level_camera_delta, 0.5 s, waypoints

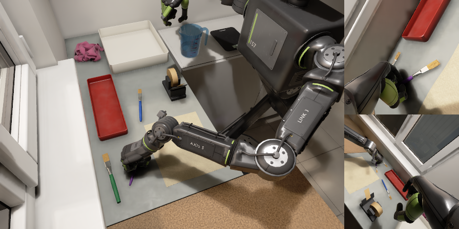R 11 440 785, -7 100 -5, -76 -9 -64, 20, tips 17 22 106, 17 72 108, 6 43 74, -10 40 66, -22 39 59. L -120 745 386, -1 98 -20, 100 0 -4, 2, tips 17 -33 107, 18 -56 108, 6 -44 74, -9 -40 66, -21 -39 59. Base. Camera 743, 1 77 64, 100 -1 0

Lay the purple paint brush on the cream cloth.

R500500500500500500499t500500500i499500500m500500500r500500500l500500500 L500483499500500500498t501497498i500502498m500500495r500500495l500500497 B500500500
